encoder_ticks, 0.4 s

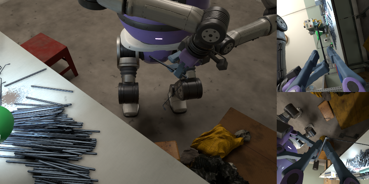R joints 92 3 -98 69 -79 100 22, 483 -20 121, -22 -21 -95, 69 -72 0, 5. L joints 30 36 -65 113 -139 3 -89, 433 -34 112, 42 -91 -1, 0 1 -100, 25. Torso joints 132. Camera 1015 -197 669, -64 5 -76, 9 100 0
3090,2080,935,2832,1149,3187,2300,5,2394,2460,1307,3336,468,2081,1038,25,132

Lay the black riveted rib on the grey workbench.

3090,2084,932,2833,1141,3188,2263,0,2379,2569,1292,3399,484,2026,1043,25,132
